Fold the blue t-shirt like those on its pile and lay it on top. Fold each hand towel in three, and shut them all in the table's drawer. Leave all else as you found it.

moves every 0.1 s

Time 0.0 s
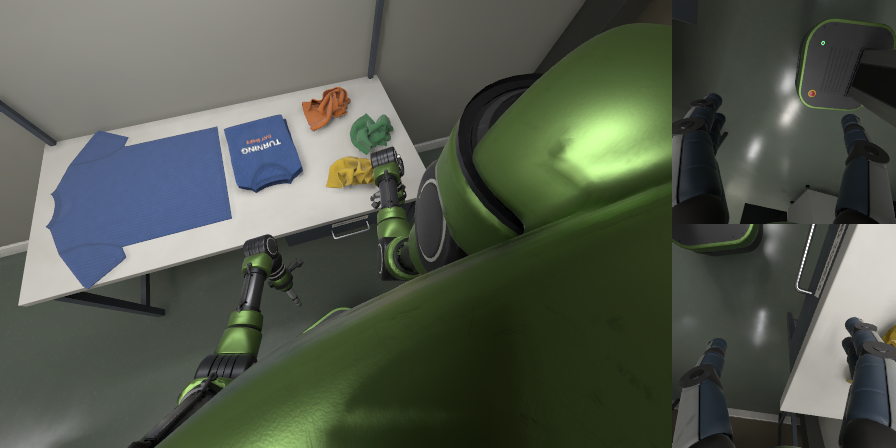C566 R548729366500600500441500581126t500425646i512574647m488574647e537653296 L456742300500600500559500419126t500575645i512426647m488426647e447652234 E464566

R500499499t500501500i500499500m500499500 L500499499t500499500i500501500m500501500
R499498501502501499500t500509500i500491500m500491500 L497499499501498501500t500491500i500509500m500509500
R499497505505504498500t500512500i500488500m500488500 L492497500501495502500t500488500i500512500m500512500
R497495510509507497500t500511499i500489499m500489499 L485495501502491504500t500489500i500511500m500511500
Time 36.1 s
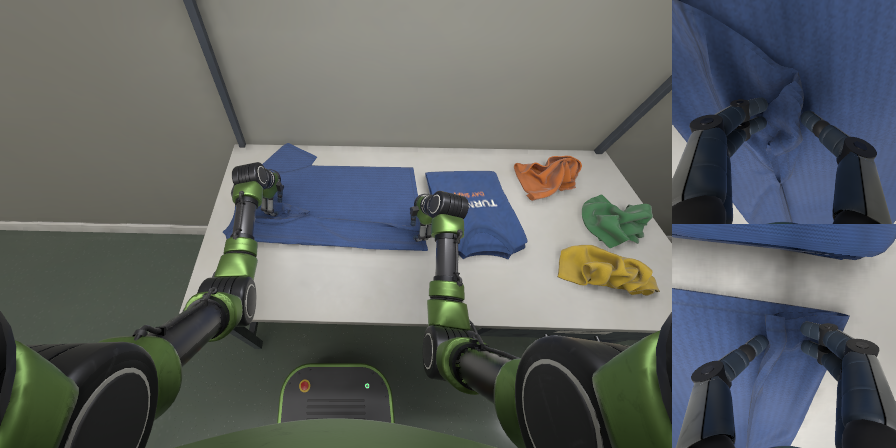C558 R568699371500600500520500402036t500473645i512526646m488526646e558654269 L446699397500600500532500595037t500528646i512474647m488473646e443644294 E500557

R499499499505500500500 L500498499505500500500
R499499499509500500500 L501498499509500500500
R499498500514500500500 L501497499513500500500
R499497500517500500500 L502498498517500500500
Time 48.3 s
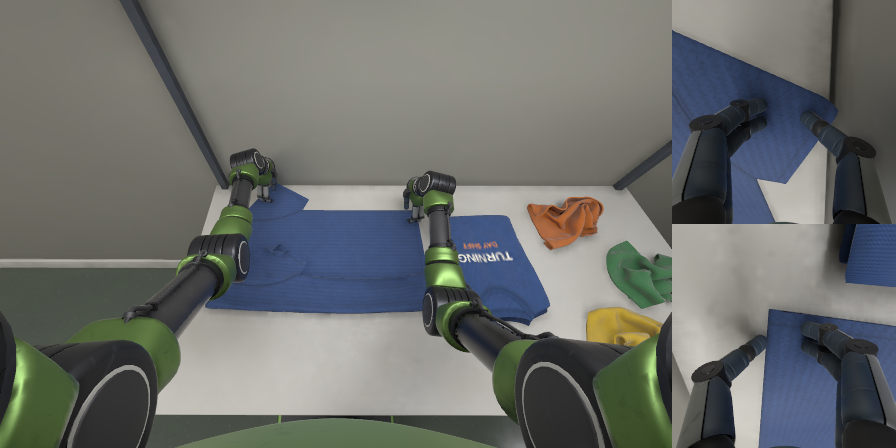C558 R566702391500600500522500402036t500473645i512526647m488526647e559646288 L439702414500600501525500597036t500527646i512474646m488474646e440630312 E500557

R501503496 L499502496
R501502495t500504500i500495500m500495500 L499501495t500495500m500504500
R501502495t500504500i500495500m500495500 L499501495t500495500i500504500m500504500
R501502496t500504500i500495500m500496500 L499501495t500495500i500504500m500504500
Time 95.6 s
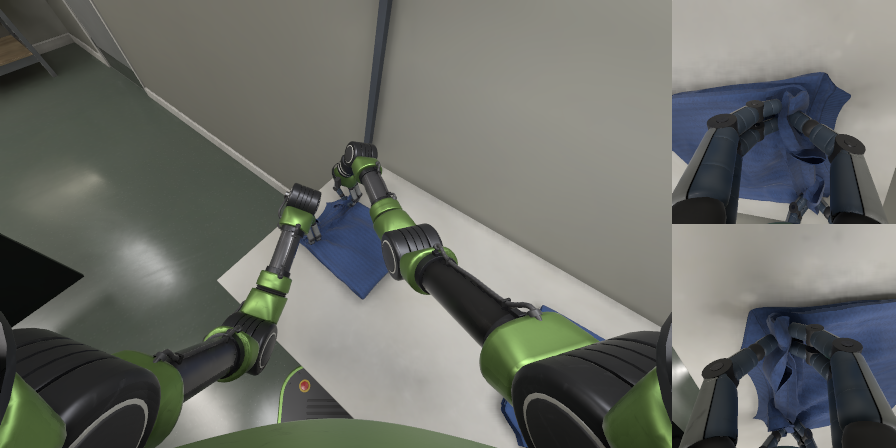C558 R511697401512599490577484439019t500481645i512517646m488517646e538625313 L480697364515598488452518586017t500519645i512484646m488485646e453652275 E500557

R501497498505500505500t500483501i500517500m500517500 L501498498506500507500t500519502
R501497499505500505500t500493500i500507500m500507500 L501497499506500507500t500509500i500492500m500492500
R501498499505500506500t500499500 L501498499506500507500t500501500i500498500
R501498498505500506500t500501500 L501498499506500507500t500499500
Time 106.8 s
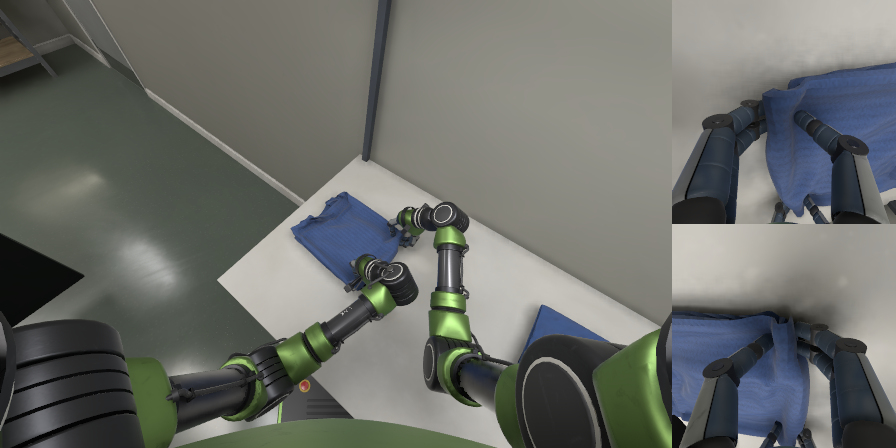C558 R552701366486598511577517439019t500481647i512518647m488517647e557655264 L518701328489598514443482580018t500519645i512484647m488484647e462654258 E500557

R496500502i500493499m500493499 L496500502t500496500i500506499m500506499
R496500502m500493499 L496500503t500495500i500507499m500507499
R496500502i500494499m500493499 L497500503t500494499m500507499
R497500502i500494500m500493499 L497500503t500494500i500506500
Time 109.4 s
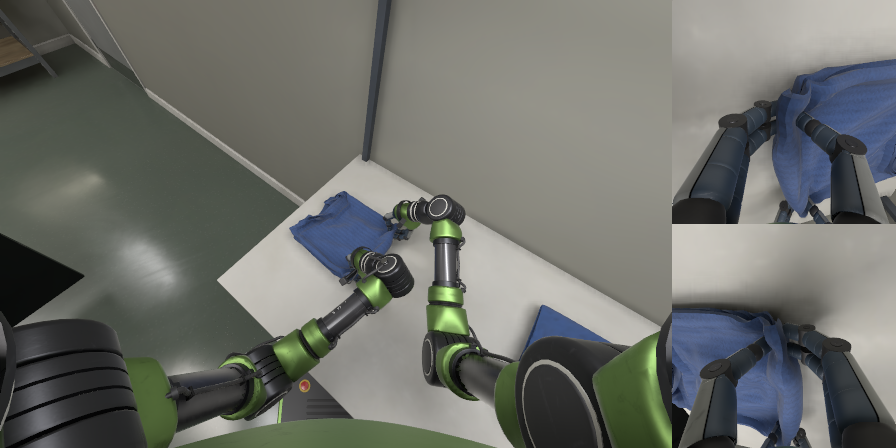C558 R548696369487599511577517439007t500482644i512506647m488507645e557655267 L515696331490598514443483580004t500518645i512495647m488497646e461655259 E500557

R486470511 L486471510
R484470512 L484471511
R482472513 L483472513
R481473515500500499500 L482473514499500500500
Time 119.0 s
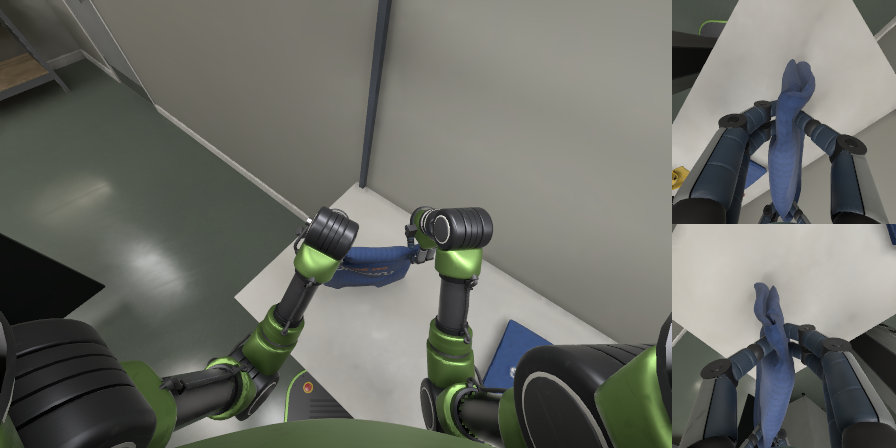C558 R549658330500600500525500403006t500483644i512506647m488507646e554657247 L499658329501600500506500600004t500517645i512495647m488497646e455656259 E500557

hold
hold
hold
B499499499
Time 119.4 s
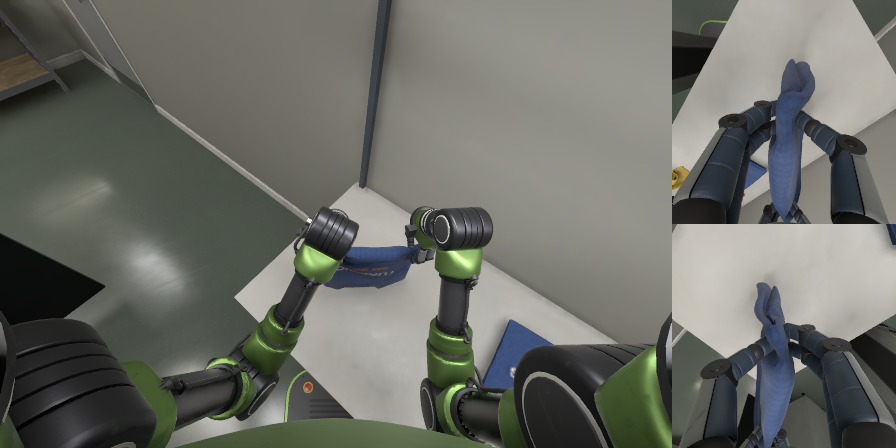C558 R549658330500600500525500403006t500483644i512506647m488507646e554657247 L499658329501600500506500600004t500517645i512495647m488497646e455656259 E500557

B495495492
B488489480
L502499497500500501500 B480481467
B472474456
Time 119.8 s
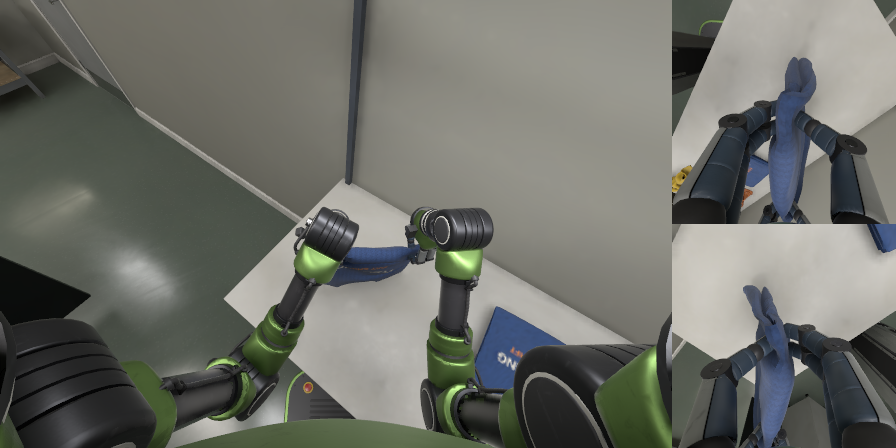C558 R550658329501600499525499403006t500483644i512506647m488507646e555657247 L500658328501600500506500600004t500517645i512495647m488497646e455656257 E500557

B466469446
B460464437
B455461430
B452459425
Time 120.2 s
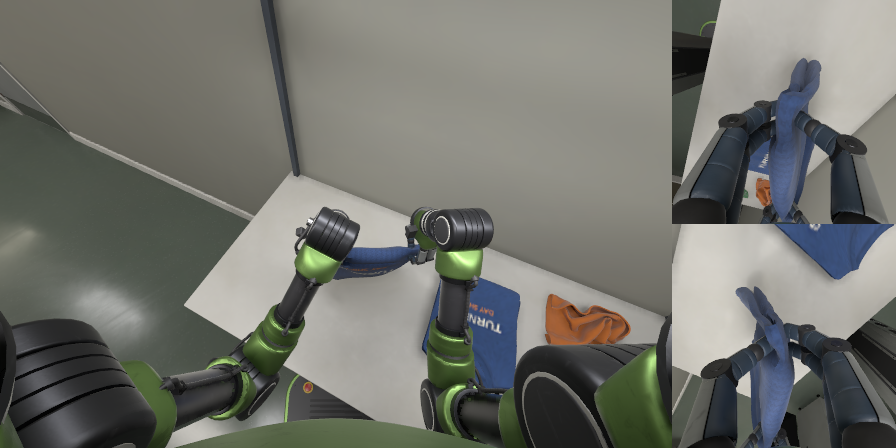C558 R549658329500600499525499403006t500484644i512506647m488507646e551657249 L499658328500600500506500600004t500517645i512495647m488497646e451656259 E500557

B450458422
B450457422
B451458423
B454460427
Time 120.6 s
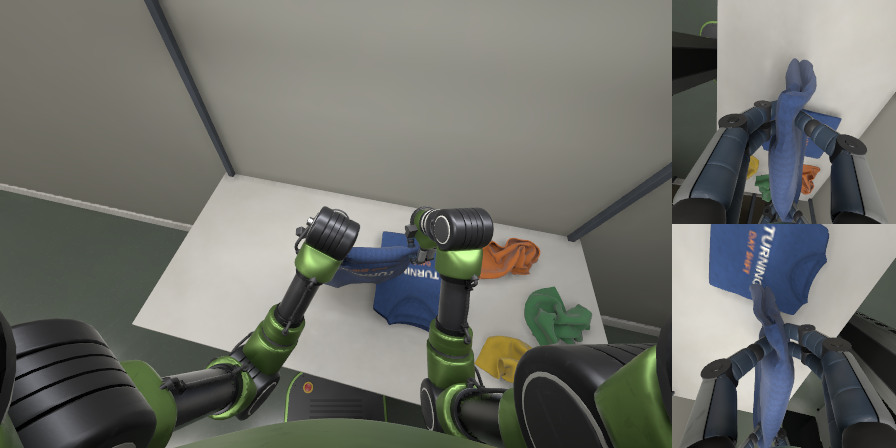C558 R549658330500600500525500403006t500484644i512506647m488507646e550657251 L499658329500600500506500600004t500517645i512496647m488497646e451656260 E500557

B458463433
B463467441
B469472451
B476478462
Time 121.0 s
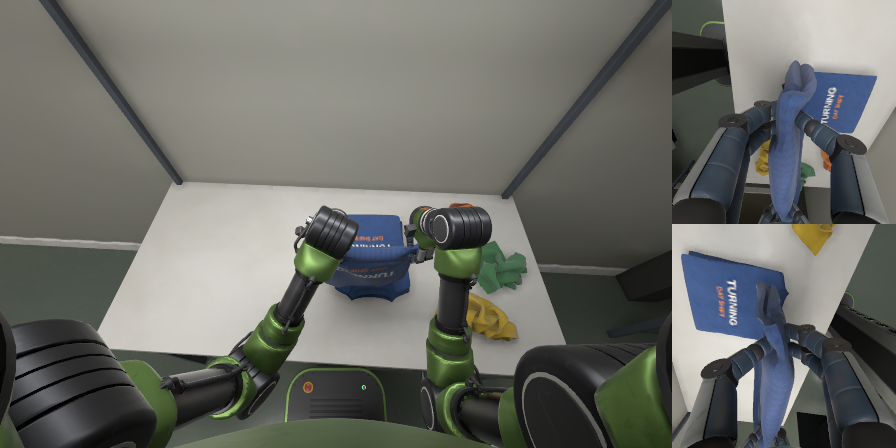C557 R548658331500600500525500403006t500484644i512506647m488507646e551657250 L498658329500600500506500600004t500517645i512496647m488497646e451656261 E500557

B484485474
B492492486
hold
hold
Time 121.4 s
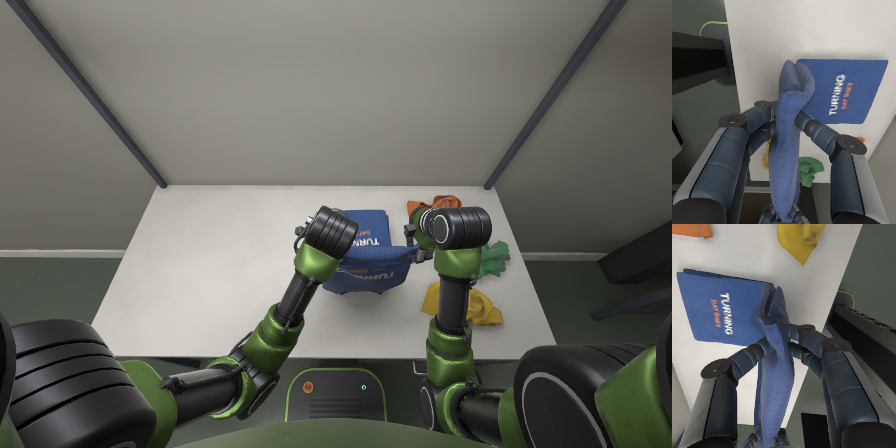C557 R549658331500600500525500403006t500484644i512506647m488507646e553657248 L498658329500600500506500600004t500517645i512496647m488497646e454656260 E500557

hold
hold
hold
hold
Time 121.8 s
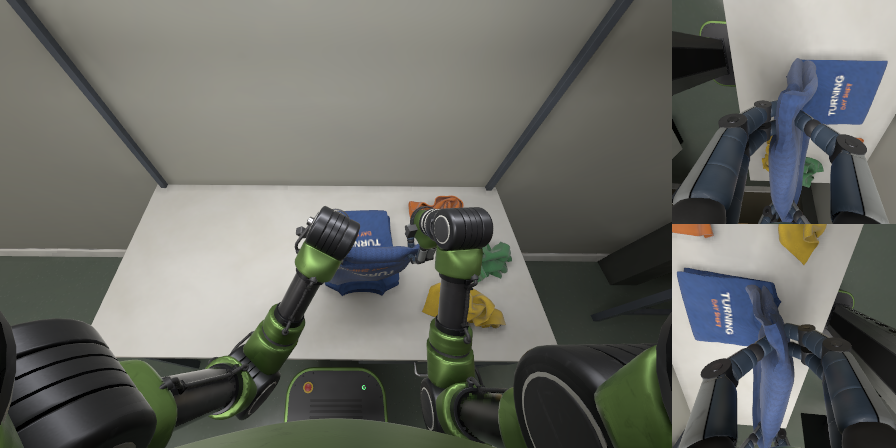C558 R549658330500600500525500403006t500484644i512506647m488507646e554657247 L499658329500600500506500600004t500517645i512496647m488497646e455656259 E500557

hold
hold
hold
hold
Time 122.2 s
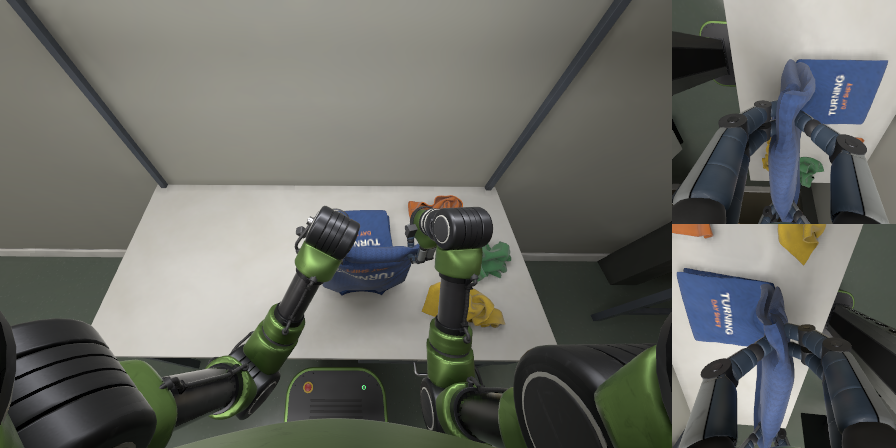C558 R549658330500600500525500403006t500484644i512506647m488507646e554657247 L499658329500600500506500600004t500517645i512496647m488497646e455656259 E500557

hold
hold
hold
hold
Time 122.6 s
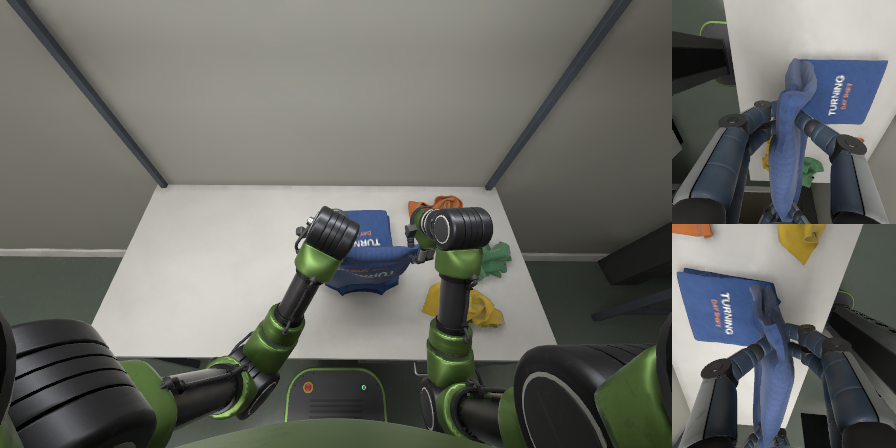C558 R549658330500600500525500403006t500484644i512506647m488507646e554657247 L499658329500600500506500600004t500517645i512496647m488497646e455656259 E500557

hold
hold
hold
hold
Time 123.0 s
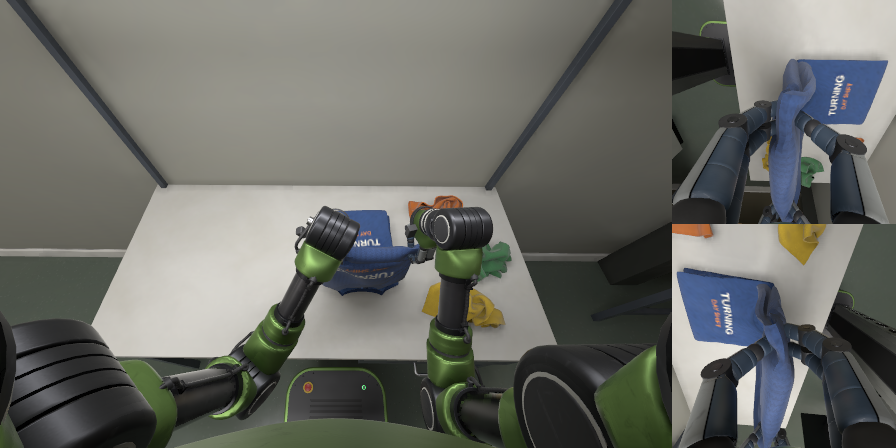C558 R549658330500600500525500403006t500484644i512506647m488507646e554657247 L499658329500600500506500600004t500517645i512496647m488497646e455656259 E500557

hold
hold
hold
hold
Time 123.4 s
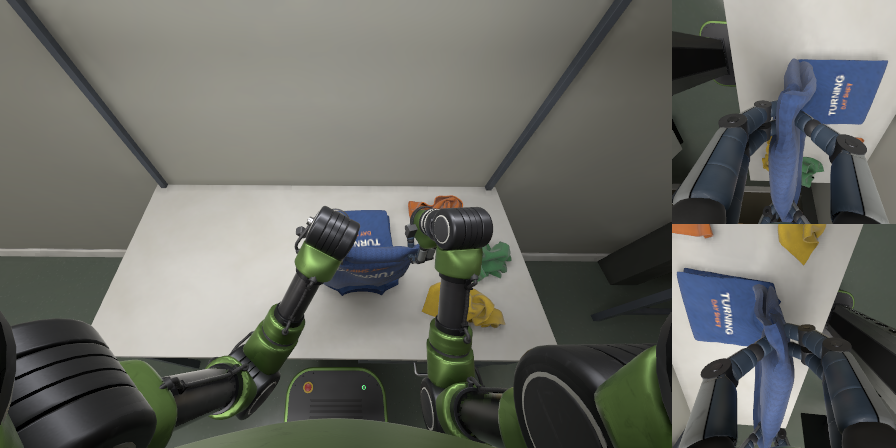C558 R549658330500600500525500403006t500484644i512506647m488507646e554657247 L499658329500600500506500600004t500517645i512496647m488497646e455656259 E500557

hold
hold
hold
hold
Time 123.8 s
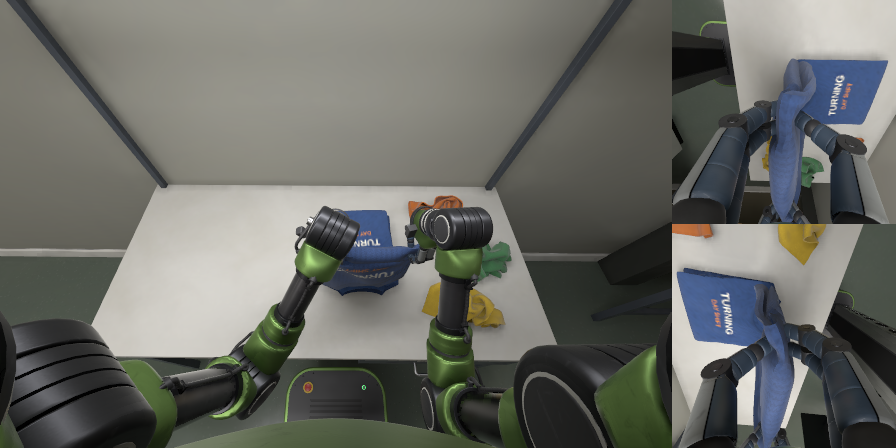C558 R549658330500600500525500403006t500484644i512506647m488507646e554657247 L499658329500600500506500600004t500517645i512496647m488497646e455656259 E500557

hold
hold
hold
hold
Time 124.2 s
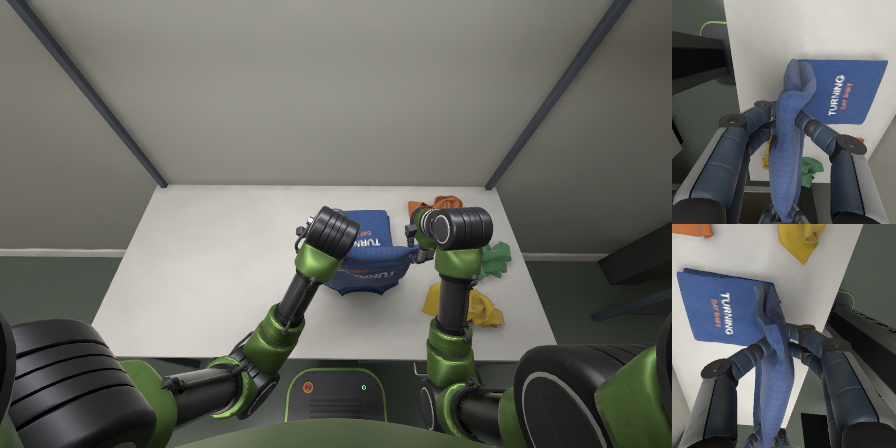C558 R549658330500600500525500403006t500484644i512506647m488507646e554657247 L499658329500600500506500600004t500517645i512496647m488497646e455656259 E500557

hold
hold
hold
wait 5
R499502499 L499502499
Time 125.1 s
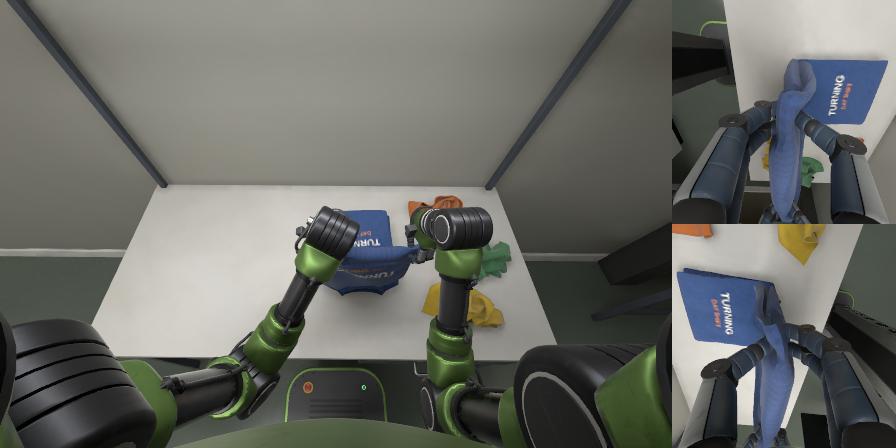C558 R549658330500600500525500403006t500484644i512506647m488507646e554657247 L499658329500600500506500600004t500517645i512496647m488497646e455656259 E500557

R499505500 L499505500
R498509501500499500500 L498509502
R498513503 L498513503
R497517504 L497517505
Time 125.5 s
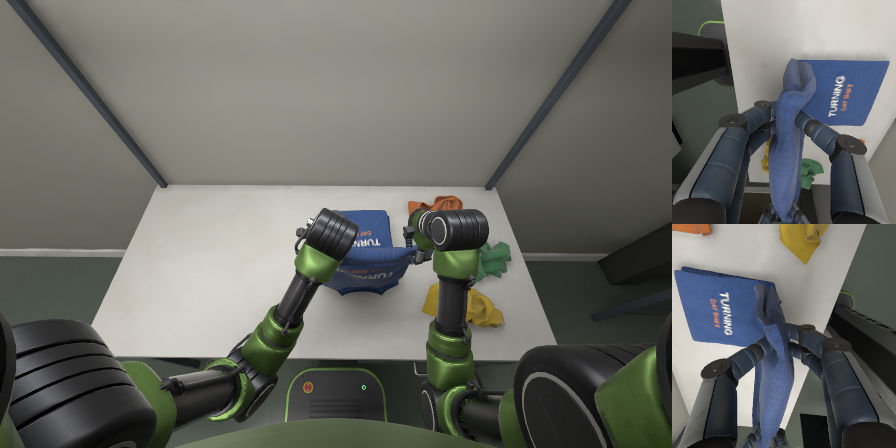C558 R549661331500600499526499404006t500484644i512506647m488507646e554657246 L499662330500600500506500600004t500517645i512496647m488497646e454656258 E500557

R497520506501499500500 L497520506500501500500
R497521508501499500500 L497521508
R497521510 L498521510501501500500
R498520512500499500500 L498520513
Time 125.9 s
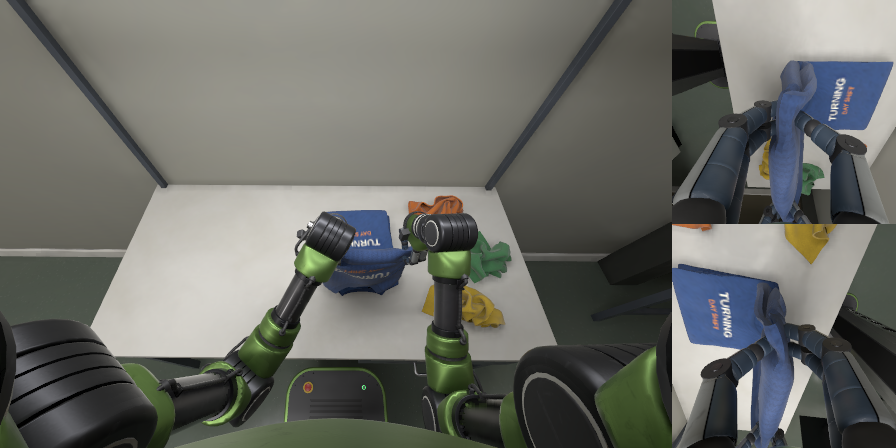C558 R548669334500600500527500404006t500484644i512506647m488507646e554657244 L498669333500600500506500600004t500517645i512496647m488497646e452656256 E500557

R498519514 L499519515
R499517516 L499518516
R499517517 L499517516
R499517516 L499516516
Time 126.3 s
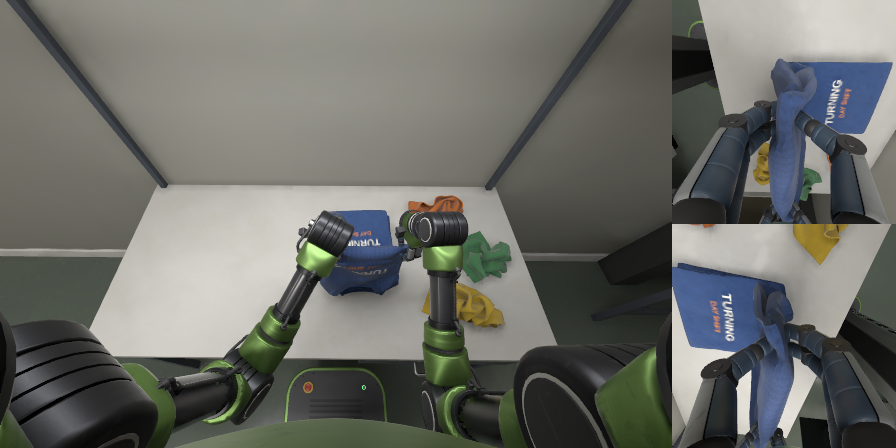C558 R548675340500600499528499404006t500484644i512506647m488507646e554657246 L498675339500600500507500600004t500517645i512496647m488497646e452656257 E500557

R499517516 L499516516
R499516516 L499516517
R499515517 L499516517
R499515518 L498516517
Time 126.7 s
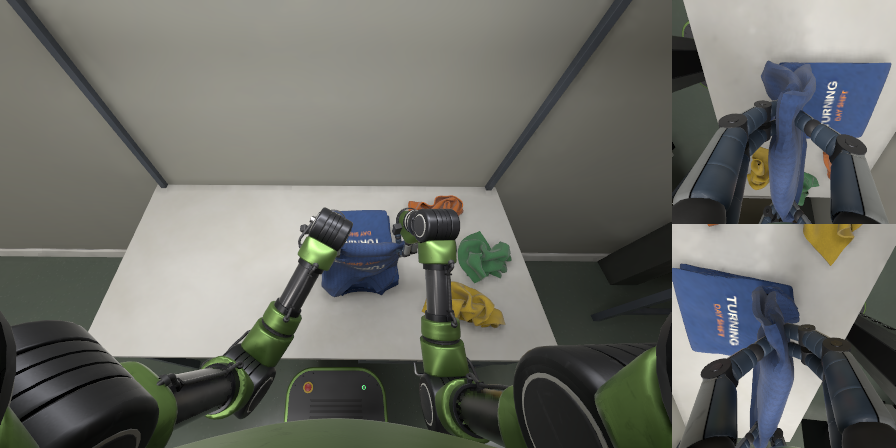C558 R548680345500600499528499404006t500484644i512506647m488507646e554657249 L498680344500600500507500600004t500517645i512496647m488497646e453656259 E500557

R499516518 L498516518
R499516518 L499516518
R499516517 L499515518
R499515518 L499515518
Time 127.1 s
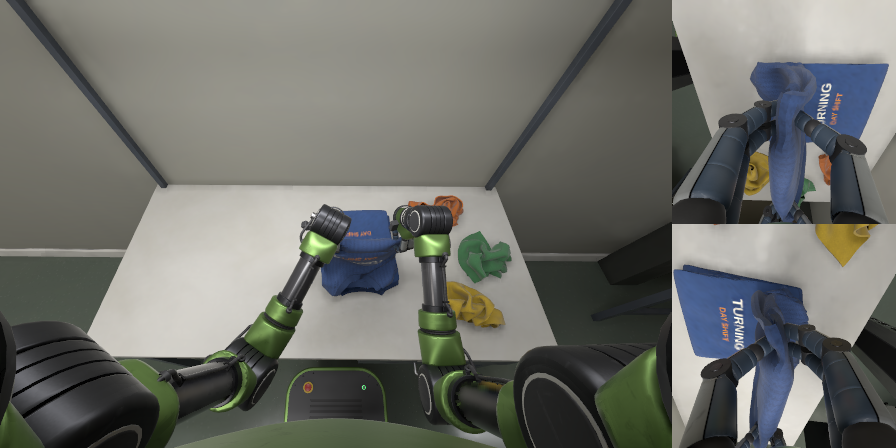C558 R547687352500600499528499404006t500484644i512506647m488507646e554657253 L497687351500600500507500600004t500517645i512496647m488497646e454655262 E500557

R499514518 L499515518
R499515518 L499515518
R499515518 L499515518
R499515518 L498515518
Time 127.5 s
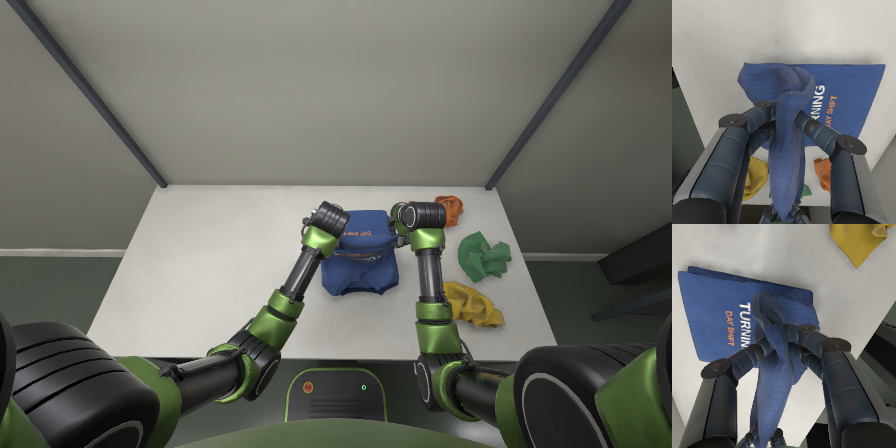C558 R547692359500600499528499404006t500484644i512506647m488507646e554656258 L497692358500600500507500600004t500517645i512496647m488497646e455654266 E500557

R499515518 L499514518
R499513516 L499513516
R499511513 L499511513
R499508510 L499509510
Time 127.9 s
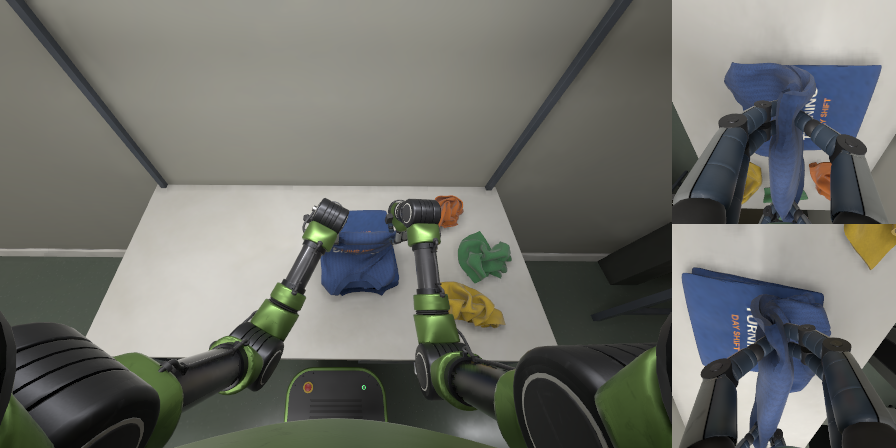C558 R547697364500600499528499404006t500484644i512506647m488507646e554656262 L497697363500600500507500600004t500517645i512496647m488497646e456653269 E500557

R499506507 L499506507
L499503504
R500501501
hold
hold
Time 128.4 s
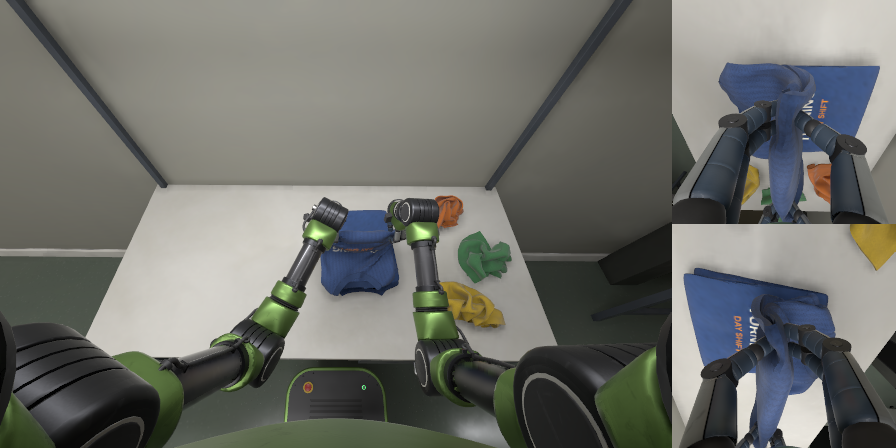C558 R547698366500600500528500404006t500484644i512506647m488507646e554655264 L497698365500600500507500600004t500517645i512496647m488497646e457653271 E500557

hold
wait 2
B504500500
B513499499
L500500500 B526498499
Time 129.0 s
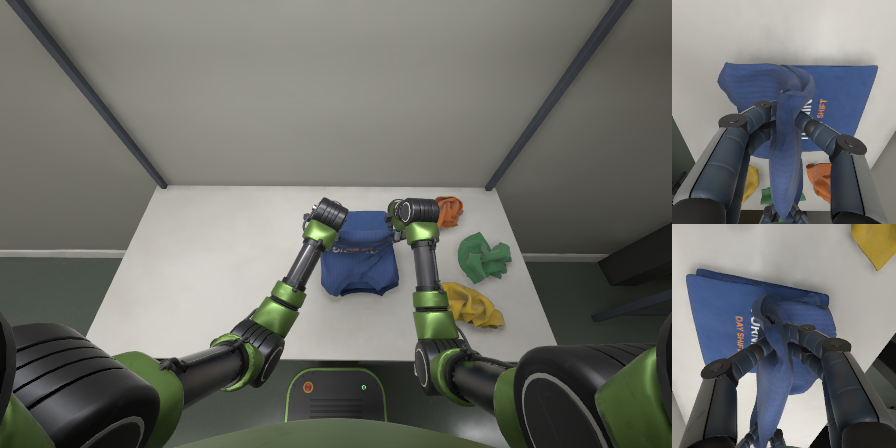C557 R547698367500600500528500404006t500484644i512506647m488507646e554655266 L497698366500600501507499600004t500517645i512496647m488497646e457653273 E500557

B535498499
B536498499
B530498499
B517499499
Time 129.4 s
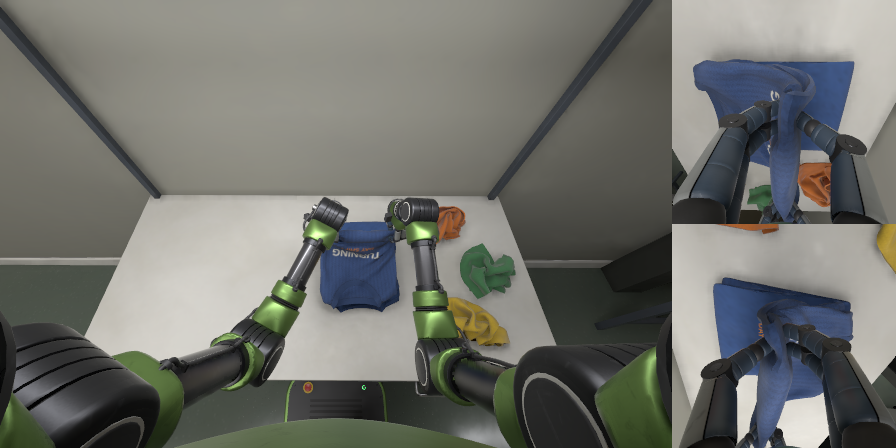C558 R547699365500600499528499404006t500484644i512506647m488507646e554655262 L497699364500600500507500600004t500517645i512496647m488497646e457653269 E500557

hold
hold
hold
hold
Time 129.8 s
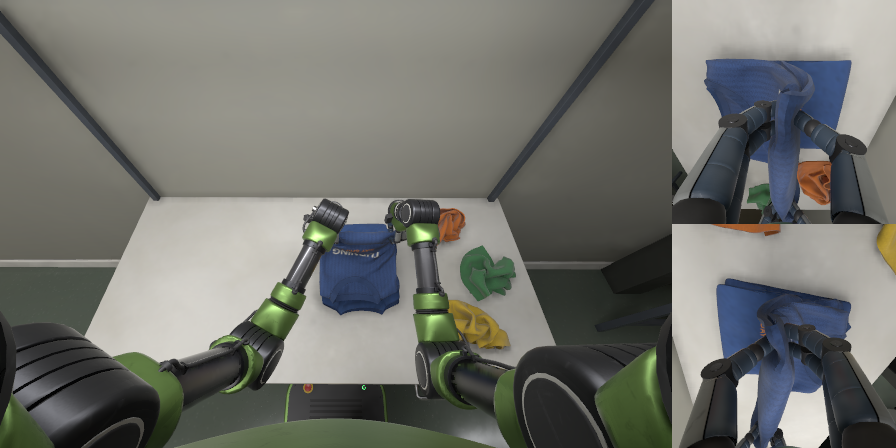C557 R547697366500600500528500404006t500484644i512506647m488507646e554656264 L497697365500600501507499600004t500517645i512496647m488497646e457653271 E500557

hold
hold
hold
hold
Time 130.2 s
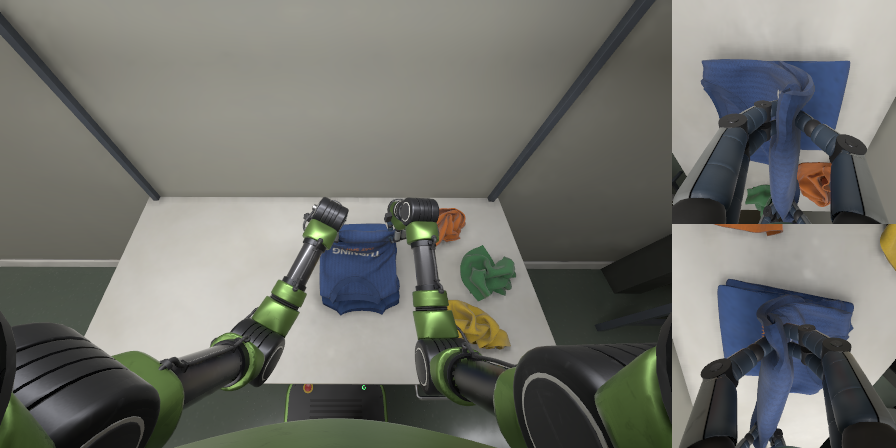C558 R547699366500600499528499404006t500484644i512506647m488507646e554655263 L497699365500600500506500600004t500517645i512496647m488497646e457653270 E500557

hold
hold
hold
hold
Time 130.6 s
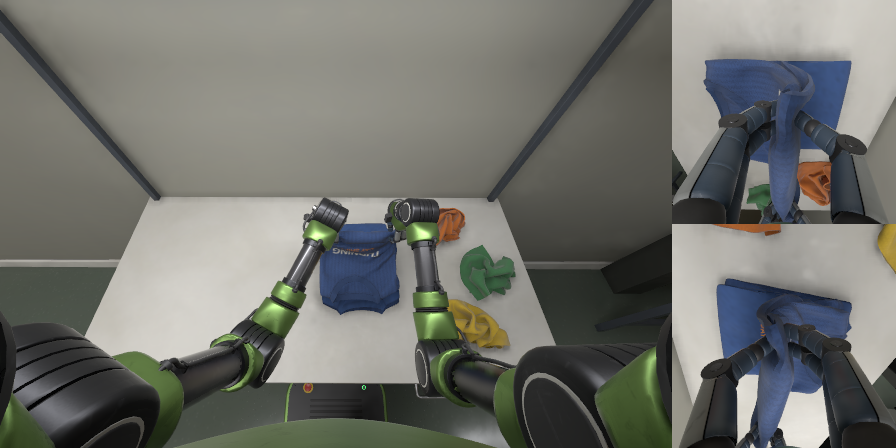C558 R547698366500600500528500404006t500484644i512506647m488507646e554655264 L497698365500600500507500600004t500517645i512496647m488497646e457653271 E500557

hold
hold
hold
R499500498 L499501498
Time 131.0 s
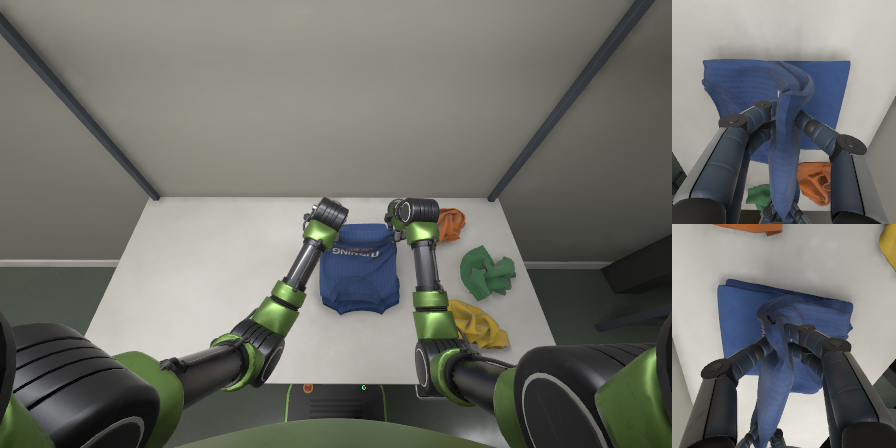C558 R547698366500600500528499404006t500484644i512506647m488507646e554655263 L497698365500600500507500600004t500517645i512496647m488497646e457653270 E500557

R499503500 L499503500500500500500
R499507503 L499507503
R498510506499500500500 L499510505499500500500
R498513508 L498513507
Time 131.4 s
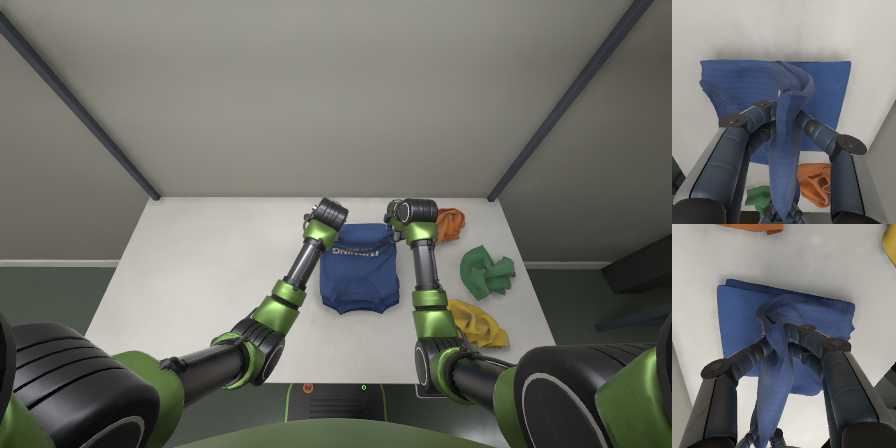C558 R547700367500600500528500404006t500484644i512506647m488507646e554655265 L497700366500600500506500600004t500517645i512496647m488497646e457652272 E500557

R498515509498500500500 L498516508498499500500
R498517509 L497517509
R497518509 L497517509498499500500
R497518509499500500500 L497517510
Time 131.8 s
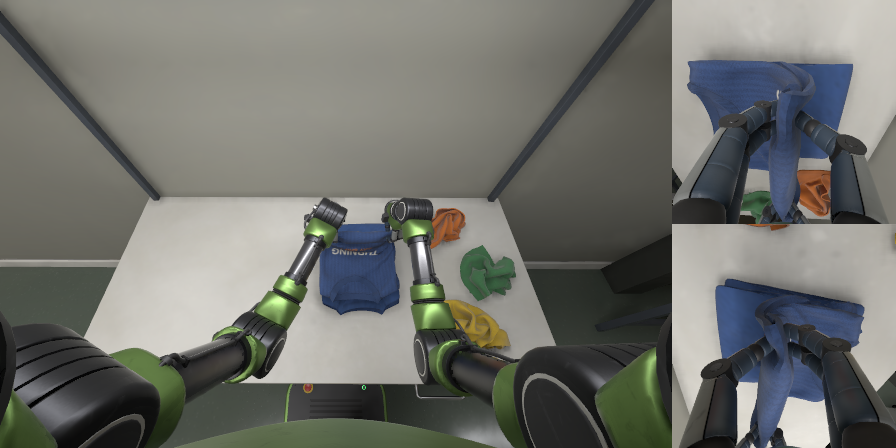C558 R546706371500600497528497404006t500484644i512506647m488507646e553654269 L496706369500600497505503600004t500517645i512496647m488497646e458651275 E500557

R497518509 L497518509499500500500
R498517510499500500500 L498518510499500500500
R498517510498500500500 L498518510499499500500
R498518510 L498518510498499500500
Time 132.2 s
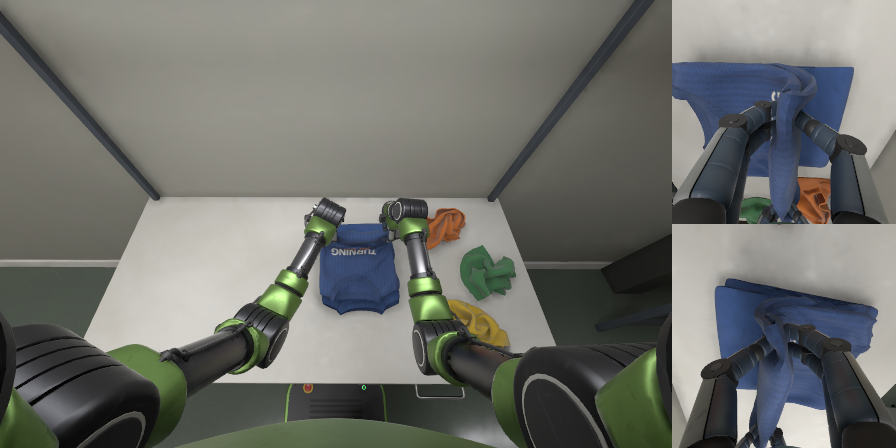C558 R546712374500600495529495404006t500484644i512506647m488507646e553653273 L496713373500600495505505600004t500517645i512496647m488497646e459650279 E500557

R498518510498501500500 L498517510
R499518509498501500500 L498517509497500499500
R499517509497500500500 L499517509
R499518509497500500500 L499518509497500500500
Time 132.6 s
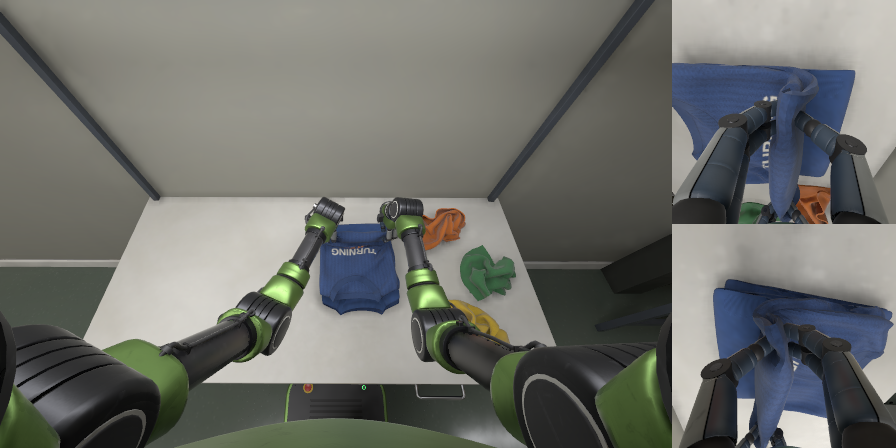C558 R545719378500600492528492404006t500484644i512506647m488507646e553651279 L495719376500600492504508600004t500517644i512496647m488497646e461647284 E500557

R499518510497500500500 L499518510497500500500
R500518510 L499518510497500500500
R500517510497500500500 L499517510497500500500
R500515509 L499516509
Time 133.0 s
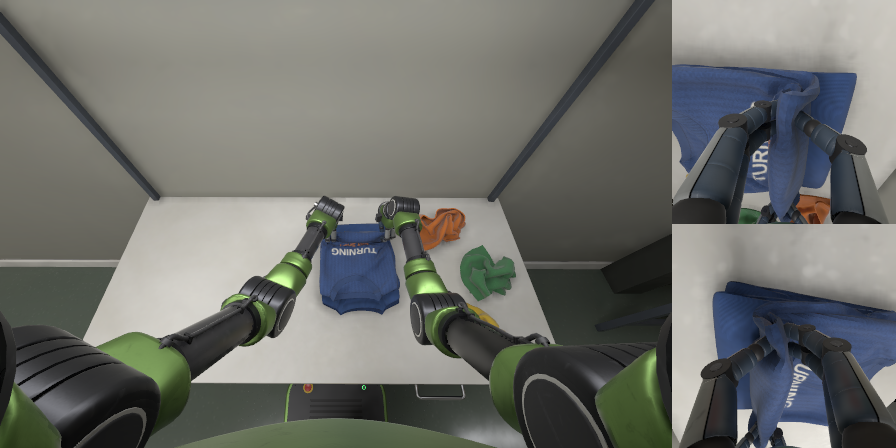C558 R545724381500599489529490405006t500484644i512506647m488508646e553647286 L495724380500599489504511599004t500517644i512496647m488497646e463642292 E500557

R499513507498500500500 L499513507498500500500
R499511504 L499510505
R499507503499501500500 L499507503
hold
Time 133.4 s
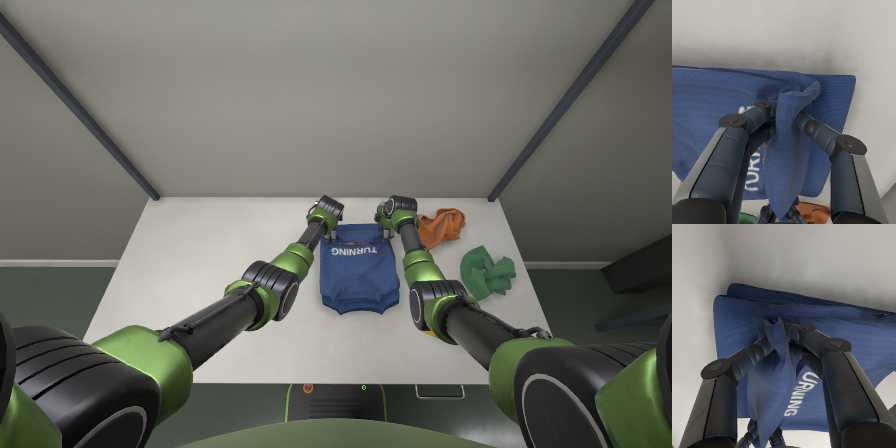C558 R545729383500599486529487405006t500484644i512506647m488508646e552644292 L495729382500599486504514599004t500517644i512495647m488497646e465638298 E500557

R500501500
R500501499
hold
hold
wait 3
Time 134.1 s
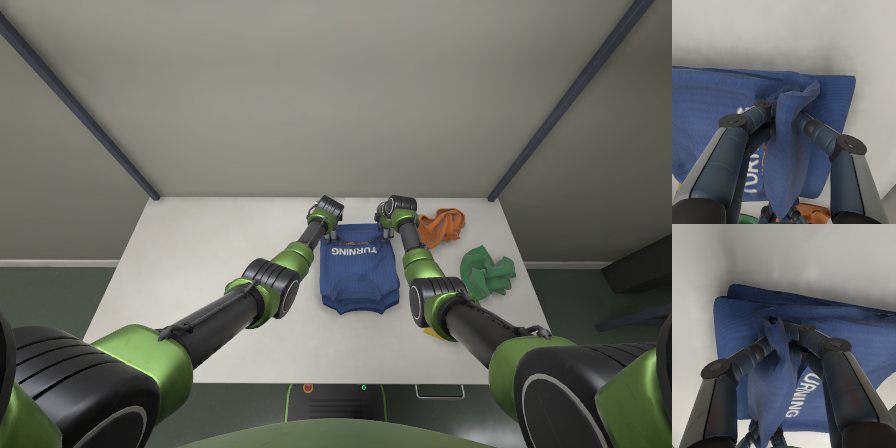C558 R545730384500599486528487405006t500484644i512506647m488508646e552644293 L495730383500599486504513599004t500517644i512495647m488497646e465637299 E500557

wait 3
R499500499502500500500t500521490i500482490m500485492 L499500499502500500500t500477489i500517490m500515491
R499500499505500500500t500504497i500502497m500503498 L499500498504500500500t500495497i500497497m500495498
R499499499507500500500t500485502i500522500m500522501 L500500499506500500500t500514501i500475500m500474501
R500499499507500500500t500479502i500526500m500526501 L500499499507500500500t500521501i500471500
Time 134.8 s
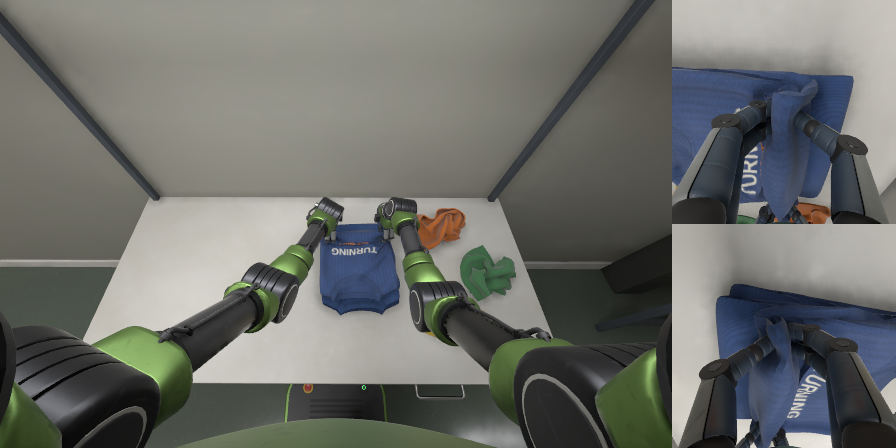C558 R545730384500600490528491405015t500481643i512513646m488514645e552645290 L495730383500599490504510599013t500518644i512488646m488488646e464639296 E500557

R500498500507500500500t500478502i500528500m500527501 L500498499508500500500t500523502i500471500m500471501
R500498500507500500500t500487500i500515499m500514500 L499498500508501500500t500513501i500486500m500480499
R500498500508500500500t500497500i500505500m500507500 L499498500508500500500t500503500i500493499m500491499
R499498500508500500500m500503500 L499498500507500500500i500497500m500499500
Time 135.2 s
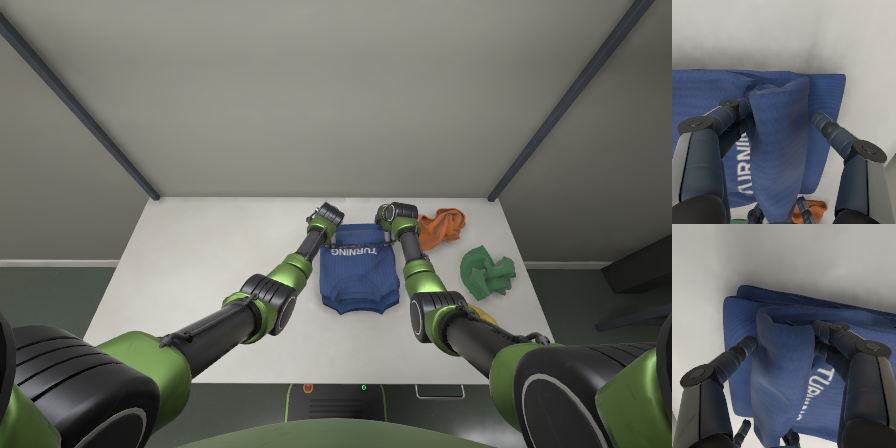C558 R545730384500600497528497404059t500461645i512537646m488537646e553648286 L495730383500600498504502600059t500539646i512463646m488462646e463643291 E500557

R499498501508500500500 L500499500508500500500m500503500
R499499500508500500500t500501500i500499500 L500499500508500499500t500499500
R500499500508500500500m500499500 L500499500508500500500i500499500
R500499500508500500500m500498500 L500499501507500500500i500501500
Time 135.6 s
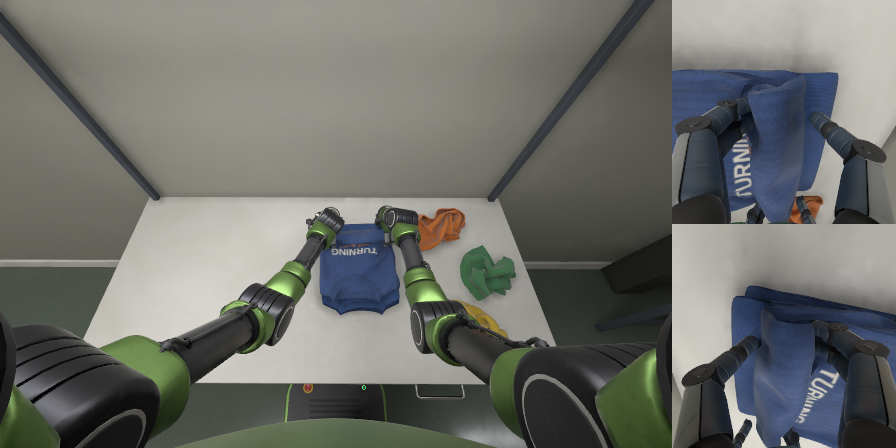C558 R545730385500600508528507404058t500462645i512536647m488538646e553650281 L495729384500600508504492600058t500537645i512462646m488464646e462645287 E500557

R500499501507500500500 L500500500507500500500
R500499501507500500500m500498500 L499500501508500500500
R500500501507500499500 L499500500508500500500i500501500
R500500500507500499500 L499500501507500500500
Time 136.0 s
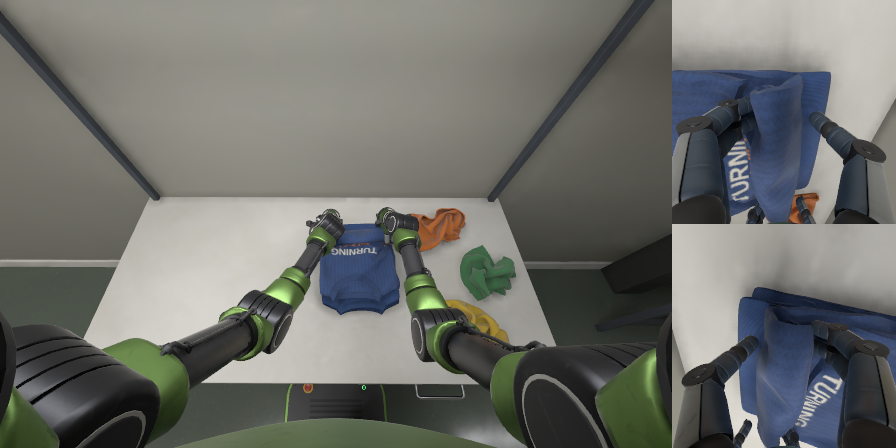C558 R545729386500599516528515405057t500462645i512536647m488536646e553651278 L495730385500599516504484599057t500537645i512463646m488464646e461647284 E500557

R499499500506500500500 L499499501505500500500i500501500
R499499500 Li500501501
hold
R500499501
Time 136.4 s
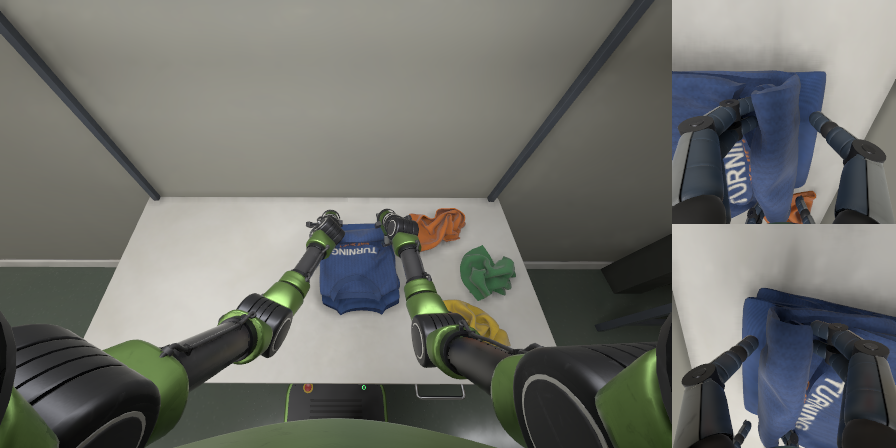C558 R545729387500598521528520406057t500462645i512536647m488536646e553652276 L495729386500598520504480598056t500537645i512464647m488464646e461648283 E500557

Li500501500
hold
hold
R499498501 L499498502
R499496504 L499496504501499499500
